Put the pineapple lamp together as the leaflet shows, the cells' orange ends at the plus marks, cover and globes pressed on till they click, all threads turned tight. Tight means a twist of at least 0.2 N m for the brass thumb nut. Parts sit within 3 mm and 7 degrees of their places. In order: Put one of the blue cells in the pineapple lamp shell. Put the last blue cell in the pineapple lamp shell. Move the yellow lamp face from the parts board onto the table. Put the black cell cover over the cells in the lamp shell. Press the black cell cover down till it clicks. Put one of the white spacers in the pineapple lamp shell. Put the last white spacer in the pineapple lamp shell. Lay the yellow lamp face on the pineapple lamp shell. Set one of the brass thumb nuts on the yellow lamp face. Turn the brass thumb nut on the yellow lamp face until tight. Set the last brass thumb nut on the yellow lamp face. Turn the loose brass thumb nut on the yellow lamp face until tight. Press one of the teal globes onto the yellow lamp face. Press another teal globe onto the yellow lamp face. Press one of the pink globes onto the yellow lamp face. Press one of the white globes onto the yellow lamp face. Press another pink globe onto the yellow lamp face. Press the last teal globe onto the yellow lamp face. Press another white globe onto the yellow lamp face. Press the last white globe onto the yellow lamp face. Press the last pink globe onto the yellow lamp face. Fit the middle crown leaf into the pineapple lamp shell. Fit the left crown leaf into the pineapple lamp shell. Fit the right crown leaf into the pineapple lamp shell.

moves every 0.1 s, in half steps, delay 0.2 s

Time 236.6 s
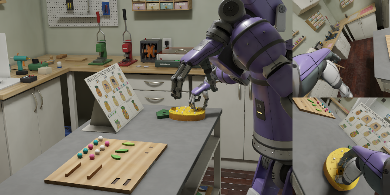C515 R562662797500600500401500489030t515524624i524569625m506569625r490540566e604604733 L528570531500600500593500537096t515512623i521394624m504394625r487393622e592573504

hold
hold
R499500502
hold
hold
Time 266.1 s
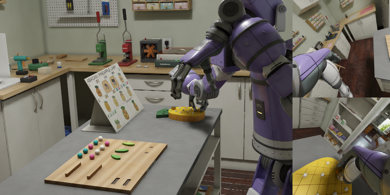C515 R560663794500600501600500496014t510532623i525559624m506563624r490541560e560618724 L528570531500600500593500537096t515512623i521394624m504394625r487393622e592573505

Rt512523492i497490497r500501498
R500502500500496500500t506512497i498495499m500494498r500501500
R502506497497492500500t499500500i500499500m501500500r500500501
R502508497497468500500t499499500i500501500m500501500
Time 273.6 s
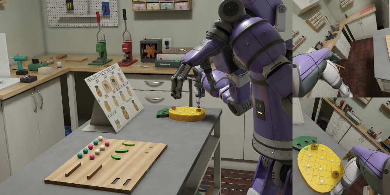C515 R559654793500600500507500600063t515493624i515600625m506544575r490540566e597632710 L528570531500600500593500537096t515512623i521394624m504394625r487393622e592573505

R404500419499464502500t500513500i500492499
R398502412499462502500t500514500i500489500
R397502411497462500500t500512500i500488500e483510486
R395500410498460499500i500488500
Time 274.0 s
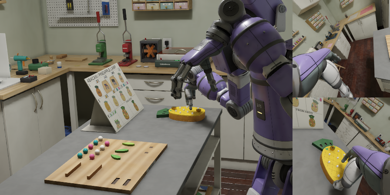C515 R547654783500600501491499600043t515508624i515590626m506544575r490540566e595635706 L528570531500600500593500537096t515512623i521394624m504394625r487393622e592573505

R393500410500460500500t500501500i500494500
R394500411499462502500t500501500i500495500
R394500409499460502500t500503499i500495499m500500499
R395500410497460500500t501499500i500499500
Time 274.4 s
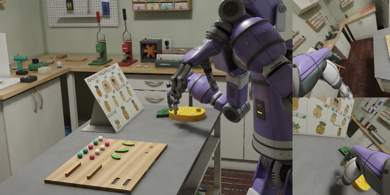C515 R526654765500600500464500593022t515522624i515575626m506544575r490540566e590637703 L528570531500600500593500537096t515512623i521394624m504394625r487393622e592573505

R395500410497460500500t500502500i500496500
R396500413499462502500t501511498i501488498m500500498r500500498
R396500413499462502500t500499500i500499500m500500501r500500501
R397500411499462502500t500497501r500500501
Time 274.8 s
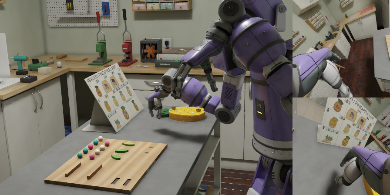C515 R504654746500600500440500580020t515522624i515571625m506543574r490540566e580638703 L528570531500600500593500537096t515512623i521394624m504394625r487393622e592573505

R395500410500460500500
R397500411500460500500
R393500410499460502500
R396500413499462502500
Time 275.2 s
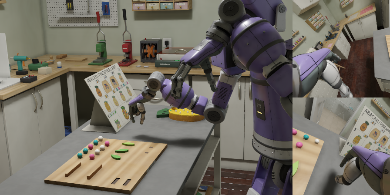C515 R480654726501600500418501558018t515523624i515569625m507543575r490540566e567637702 L528570531500600500593500537096t515512623i521394624m504394625r487393622e592573505

R397500411499462502500
R395498410499460502500
R398502412499462502500
R399504415499462502500
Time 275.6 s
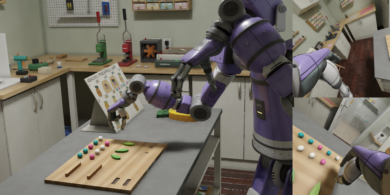C515 R458654707501600500405501533019t515523625i515570625m507543575r490540566e550632699 L528570531500600499593500537096t515512623i521394624m504394625r487393622e592573505

R406508419499464502500
R413514426498468503500
R433524442498476503500
R457530461499484502500
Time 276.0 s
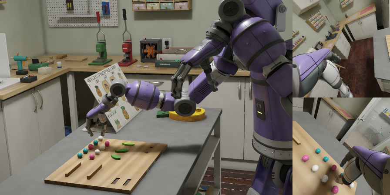C515 R437655690502600500400502506019t515523625i515570625m507544575r490540566e533623692 L528570531500600499593500537096t515512623i521394624m504394625r487393622e592573505

R479524481
R493512492
hold
hold
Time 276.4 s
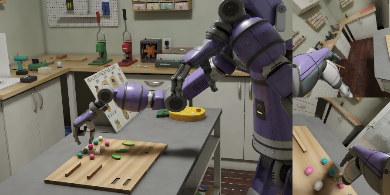C515 R427660682501600500400501494019t515523625i515570625m507544575r490540566e524617686 L528570531500600500593500537096t515512623i521394624m504394625r487393622e592573505

R503512490499498502500
R506524482500496503500
R505532484
R502532494
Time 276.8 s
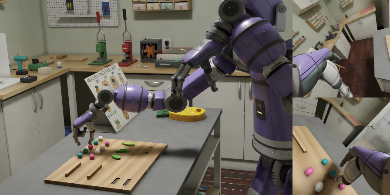C515 R427661681500600500400500493019t515523625i515570625m507544575r490540566e525618686 L528570531500600500593500537096t515512623i521394624m504394625r487393622e593573505

R501522498
R500510500
hold
hold
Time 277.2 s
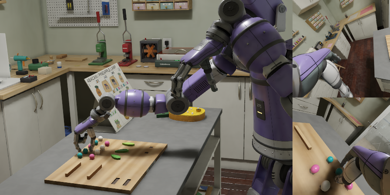C515 R428667679500600500400500492019t515523625i515570625m507544575r490540566e526620684 L528570531500600500593500537096t515512623i521394624m504394625r487393622e592573505

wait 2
Rt500507500i500495500
hold
Rt500507500i500495500
Rt500505500i500495500
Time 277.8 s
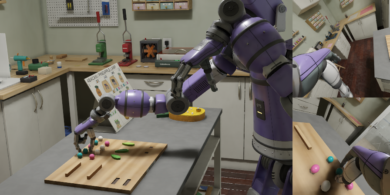C515 R428667679500600500400500492014t515526625i515567626m507543575r490540566e526620684 L528570531500600500593500537096t515512623i521394624m504394625r487393622e592573505

Rt500501500i500495500
Rt500502500i500498500
Rt500507498i500495498m500500499r500500499
Rt501513496i501490497m500500497r500500497
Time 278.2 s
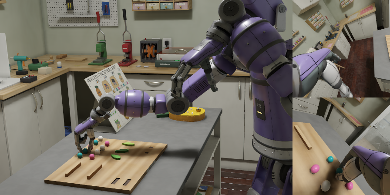C515 R428667679499600500400499492009t515529625i515563626m507543575r490540566e526620684 L528570531500600500593500537096t515512623i521394624m504394625r487393622e593573505

Rt501516495i502487496
Ri502487496m500500497r500500497
Ri502486496m500500497r500500497
Rm500500497
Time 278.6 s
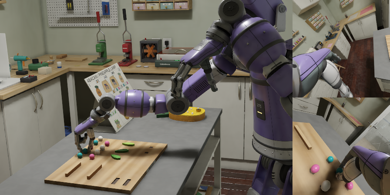C515 R428667679500600500400500492006t515532624i515562625m507544572r490540563e526620684 L528570531500600500593500537096t515512623i521394624m504394625r487393622e592573505

Rm500500497r500500497
hold
Rm500500497r500501497
R502488501
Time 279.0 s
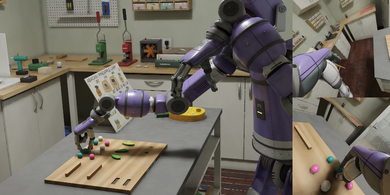C515 R428667679500600500400500492006t515532624i515562626m507544568r490540560e526620684 L528570531500600500593500537096t515512623i521394624m504394625r487393622e593573505

R503468502m500500497r500501498
R516448518
R541440542500502500500m500501497r500501499
R565448569500504500500
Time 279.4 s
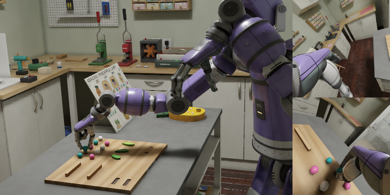C515 R428663679499600500400499492006t515532624i515562626m507544565r490542557e526620685 L528570531500600500593500537096t515512623i521394624m504394625r487393622e592573505

R582468587498506499500
R593484599498506499500
R598494602500506497500
R598500602500506497500
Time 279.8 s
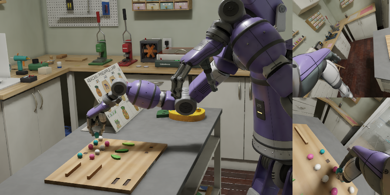C515 R442654693499600500400499495007t515532624i515562626m507545563r490542556e536624696 L528570531500600500593500537096t515512623i521394624m504394625r487393622e593573505

R596502604500506497500
R599502606500506500500e588512544
R599500604500508500500
R599502604500508497500
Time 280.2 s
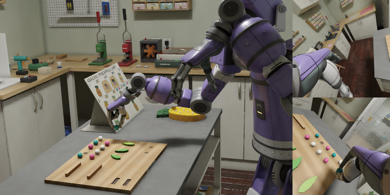C515 R462653714499600500400499499007t515532624i515562626m507545563r490542556e554628709 L528570531500600500593500537096t515512623i521394624m504394625r487393622e593573505

R596500604500506497500
R598502605501506498500
R598502602501508498500
R599502604501508498500
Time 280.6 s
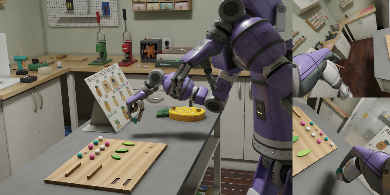C515 R482653735499600499400499504007t515532624i515562626m507545563r490542556e572629716 L528570531500600500593500537096t515512623i521394624m504394625r487393622e592573504

R598502602500506500500
R596502601500506500500
R596502601500506497500e540484514
R596502601500508497500t503514496i502486495r500501499
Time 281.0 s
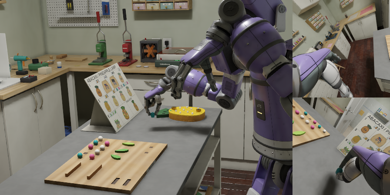C515 R503653756499600500400499509007t514532624i515562626m507545563r490542556e586627719 L528570531500600500593500537096t515512623i521394624m504394625r487393622e592573504

R591502597501506498500
R590504596501506498500
R583510588501506498500
R568516572500506500500
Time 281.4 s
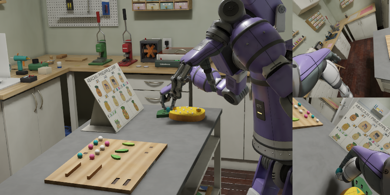C515 R522654777499600500401499513007t515531625i515562625m507545563r490543555e593623723 L528570531500600500593500537096t515512623i521394624m504394625r487393622e592573504

R549524551
R528520529
R511512511
hold
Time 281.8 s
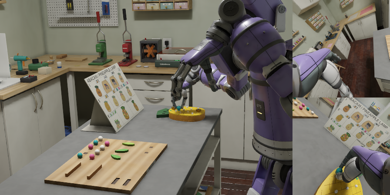C515 R535658790499600499401499516007t516531625i515562625m507545563r490543555e596618726 L528570531500600500593500537096t515512623i521394624m504394625r487393622e592573504

R500500500501502498500
hold
hold
hold
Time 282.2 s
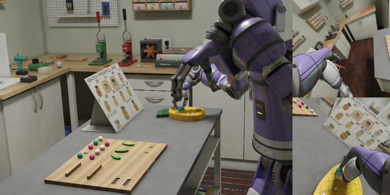C515 R536658791500600500401500517007t516531625i515562625m507545563r490543555e596618727 L528570531500600500593500537096t515512623i521394624m504394625r487393622e592573504

R501502498502500501500
R502504497503500505500
R504504495502500507500
R502506497
R500510500
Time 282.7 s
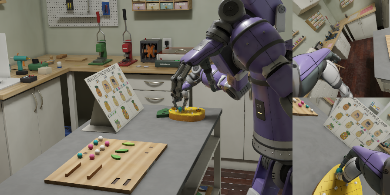C515 R536659791498600501401498517007t516531625i515562625m507545563r490543555e597619726 L528570531500600500593500537096t515512623i521394624m504394625r487393622e592573504

R499510502
R500508500
R500508500
R500508500
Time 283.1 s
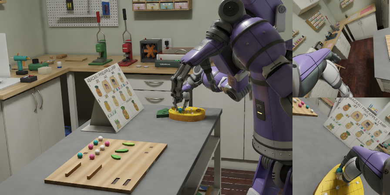C515 R536660790496600501402496517007t516531625i515562625m507545563r490543555e597620725 L528570531500600500593500537096t515512623i521394624m504394625r487393622e592573504

hold
R500500500
hold
hold
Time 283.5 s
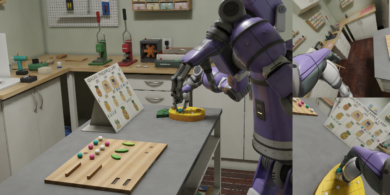C515 R536661790496600501402496517007t516531625i515562625m507545563r490543555e597620725 L528570531500600500593500537096t515512623i521394624m504394625r487393622e592573504

hold
Rt500514496
hold
Rt501518494i503484494r500500501
Rt504529488i505474488m500500501
R500502500t505537482i507466482
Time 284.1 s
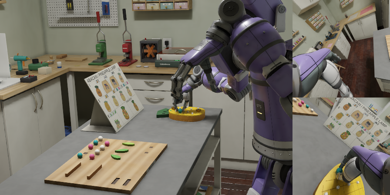C515 R536661790496600501402496517007t515531625i515562625m507545563r490543555e597620725 L528570531500600500593500537096t515512623i521394624m504394625r487393622e592573504

Ri507466482
R500504500
R500508500m500500499
R500514500t506536483
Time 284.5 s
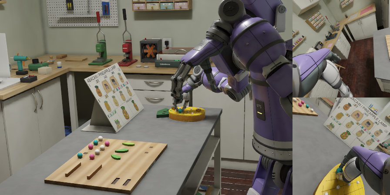C515 R536661790496600501402496517005t514533624i515561625m507545563r490543556e597620725 L528570531500600500593500537096t515512623i521394624m504394625r487393622e592573504

R500518500
R500522500
R500524500
hold
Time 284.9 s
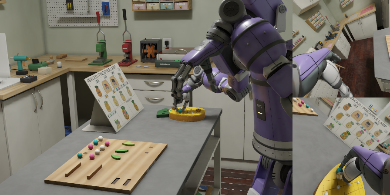C515 R536661790496600502402496517005t514532624i515561625m507545563r490543556e597620725 L528570531500600500593500537096t515512623i521394624m504394625r487393622e592573504

hold
R500514500t503522492i504480492
R500508500t500502500i500498500
R500502500t500499500i499501500
R500498500t500499500i499501500
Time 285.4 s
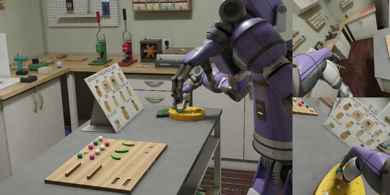C515 R536661790496600502402496517006t514532624i516562625m507545563r490543556e597620725 L528571531500600500593500537096t515512623i521394624m504394625r487393622e592573504

R500494500t501499500i500502500
R500490500t500498500i500502500
R500476500t501492500i500508500m500500502r500499503
R495462496i500506500m500499507r500498506
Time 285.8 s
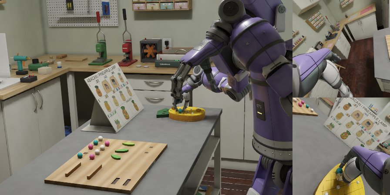C515 R536661790497600501402496517010t514529625i515564625m507545563r490543556e597620725 L528570531500600500593500537096t515512623i521394624m504394625r487393622e592573504

R473456476500502500500t501496500m499499508r500497507
R448460454500504500500m499499507r500499505
R422472431498506499500m500500505r500499504
R408482420498506499500m500500502
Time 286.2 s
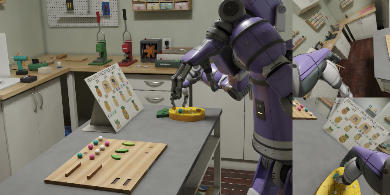C515 R533653787497600502402496518019t515523625i515570625m506544570r490540563e598619725 L528570531500600500593500537096t515512623i521394624m504394625r487393622e592573504

R401492412500506500500m500500502
R397496408500508500500
R399500408498508499500e449526480
R395498407498508499500
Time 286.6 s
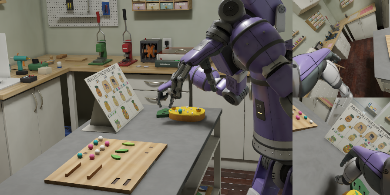C515 R516650773497600502402497522019t515523625i515571625m506543573r490540566e594623722 L528570531500600500593500537096t515512623i521394624m504394625r487393622e592573504

R397500408500508500500
R395498407499508502500
R398500410497508500500
R397498408500508500500
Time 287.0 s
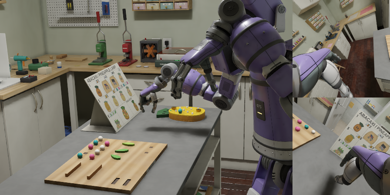C515 R493650752499600502404498529019t515523625i515571625m506543574r490540566e582627719 L528570531500600499593500537096t515512623i521394624m504394625r487393622e592573504

R397500408500508500500
R397500408500508500500
R398500410497508500500
R399500408499508502500e406492449
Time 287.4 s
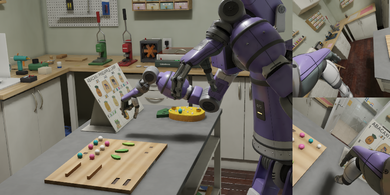C515 R471650733499600501406499534019t515523625i515571625m506543574r490540566e566628715 L528570531500600499593500537096t515512623i521394624m504394625r487393622e592573504

R404504412500508500500e411490442
R408510417500506500500e417486440
R417524424500506500500
R428534433499504502500
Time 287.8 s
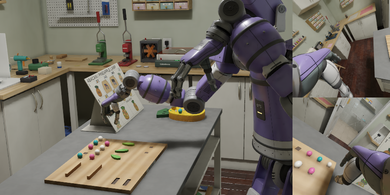C515 R451650715500600501408500540019t515523625i515571625m506543574r490540566e546626706 L528570531500600499593500537096t515512623i521394624m504394625r487393622e592573505

R455544457499502502500
R476546476
R492532491
hold
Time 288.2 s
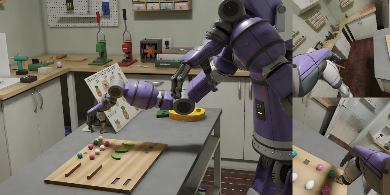C515 R438657704500600500409500542019t515523625i515571625m506543574r490540566e534623695 L528570531500600500593500537096t515512623i521394624m504394625r487393622e592573504

hold
hold
hold
R496516499500502500500
R492530497
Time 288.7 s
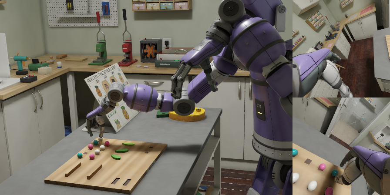C515 R437660703500600500409500542019t515523625i515571625m506543574r490540566e534624694 L528570531500600500593500537096t515512623i521394624m504394625r487393622e592573504

R494538495
R497532498
R500520500
hold
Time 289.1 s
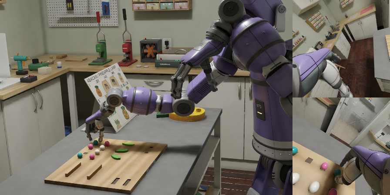C515 R436665702500600500410500543019t515523625i515571625m506543574r490540566e533624692 L528570531500600500593500537096t515512623i521394624m504394625r487393622e592573504

R500502500500502500500
hold
hold
Rt500504500i500497500
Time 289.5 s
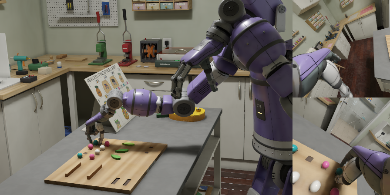C515 R436667702500600500410500544019t515523625i515571625m506543574r490540566e533624692 L528570531500600500593500537096t515512623i521394624m504394625r487393622e592573504

Rt500506500i500495500
Rt500506500i500495500
Rt500505500i500495500
Rt500505500i500495500
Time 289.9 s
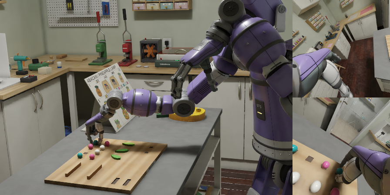C515 R436667702500600500410500544013t515527625i516567626m506543574r490540566e533624692 L528570531500600500593500537096t515512623i521394624m504394625r487393622e592573504

Rt499500500i500495500
Rt500502499i500498499
Rt500507498i500494498m500500499r500500499
Rt501514496i501490497m500500497r500500497
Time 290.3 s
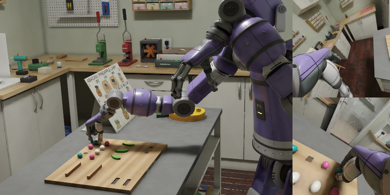C515 R436667702500600500410500544009t515529625i515563626m506543574r490540566e533624692 L528570531500600500593500537096t515512623i521394624m504394625r487393622e592573504

Rt502516496i502487496
Rt502514496m500500497r500500497
Ri502487496m500500497r500500497
Rm500500497
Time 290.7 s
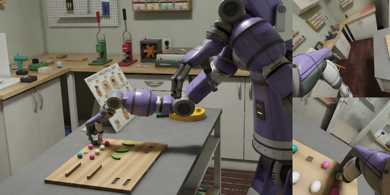C515 R436667702500600500410500544006t515531624i515562625m506543572r490540563e533624692 L528570531500600500593500537096t515512623i521394624m504394625r487393622e592573504

Rm500500497r500501497
hold
R500496500m500500497r500501497
R500478500
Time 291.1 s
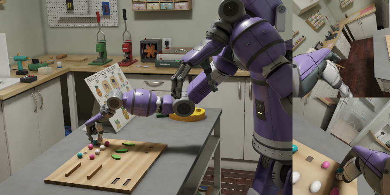C515 R436667702500600500410500544006t515532624i515562625m506544568r490541559e533624692 L528570531500600500593500537096t515512623i521394624m504394625r487393622e592573504

R503456502m500500497r500501498
R516436518
R536430536
R559440561500504497500m500501499r500501499
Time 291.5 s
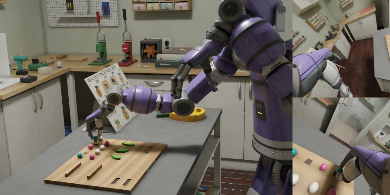C515 R436661703499600500410500544006t515532624i515562625m507544564r490542557e533624692 L528570531500600500593500537096t515512623i521394624m504394625r487393622e592573504

R576462578500506497500
R589480591500506500500
R595492596500506500500
R597498600498506499500
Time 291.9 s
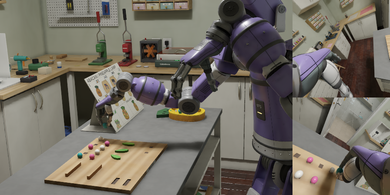C515 R449651715500600500411500546007t515532624i515562625m507545563r490543556e540625701 L528570531500600500593500537096t515512623i521394624m504394625r487393622e592573504

R597500600500506497500
R599500601501506498500
R598500598501506498500
R597502597500506500500
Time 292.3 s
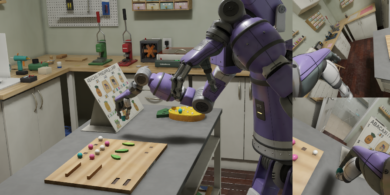C515 R469650735500600500413500550007t515532624i515562625m507545563r490543556e557628712 L528570531500600500593500537096t515512623i521394624m504394625r487393622e592573504

R596502598498508499500
R597502600500508497500
R596500598501506498500
R596500598501506498500
